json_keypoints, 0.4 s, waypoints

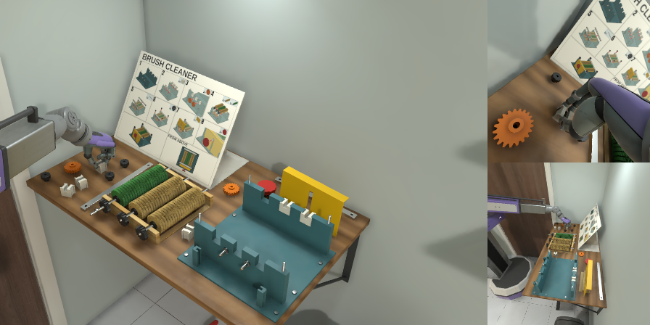R 741 303 30, 0 1 -100, 100 -4 0, 16, tips 15 32 122, 24 62 123, 6 62 122, -8 31 76, -18 32 68. Base. Camera -12 -762 955, 66 47 -59, 61 -79 5
{"arm": {"points": [741.4, 302.3, 149.9, 723.3, 303.8, 30.0, 758.9, 302.4, 29.9], "thumb": [15.4, 31.5, 121.5], "index": [23.7, 62.4, 122.7], "middle": [6.3, 61.9, 122.4], "ring": [-8.5, 30.8, 76.1], "little": [-17.7, 31.7, 67.7]}, "base": [0.0, 0.0, 0.000]}

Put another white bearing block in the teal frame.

{"arm": {"points": [747.4, 281.6, 179.2, 737.1, 282.8, 59.2, 757.1, 282.0, 59.2], "thumb": [17.4, 51.0, 113.8], "index": [22.1, 52.0, 119.7], "middle": [5.5, 51.7, 118.3], "ring": [-8.4, 29.4, 71.2], "little": [-15.7, 30.1, 61.2]}, "base": [-0.1, 0.0, 0.000]}
